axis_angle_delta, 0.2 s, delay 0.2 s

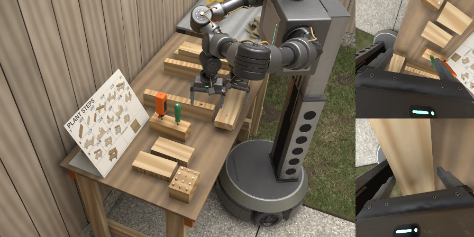R 247 -8 74, 0 0 -100, 92 -40 0, 110. L 432 290 310, 0 0 -100, 97 -23 0, 107. Base. Camera 607 1426 1338, -4 -71 -70, -100 5 0

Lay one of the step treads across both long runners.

right position: 0.0 0.1 -0.3; rotation: 0.63 -0.78 0.03 0.1; gripper: 7.3
left position: 0.0 0.0 0.0
base: 0.0 0.0 0.0
